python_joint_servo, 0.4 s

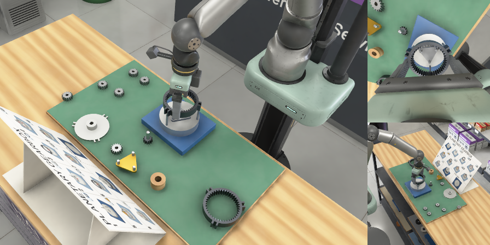R joints -14 19 -30 114 12 50 38, 475 -86 124, 0 0 -100, -87 -50 0, 100. Torso joints 502. Camera 1027 360 866, -51 -40 -76, -68 73 8
arm.servo_j([-0.250, 0.333, -0.523, 1.992, 0.218, 0.869, 0.661])
arm.gripper.move(0.100)
torso.move(0.502)

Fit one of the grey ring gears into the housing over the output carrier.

arm.servo_j([-0.224, 0.389, -0.498, 2.027, 0.262, 0.786, 0.623])
arm.gripper.move(0.090)
